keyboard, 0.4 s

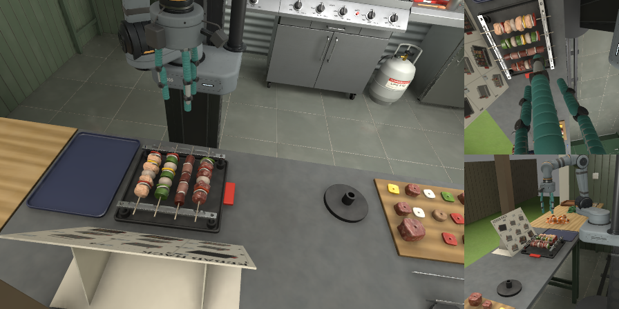R -87 389 540, 0 100 -1, -42 1 91, 64. Base. Camera 1499, 7 73 67, 100 -9 0

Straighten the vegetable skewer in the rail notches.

> d6 r10 w4 x1
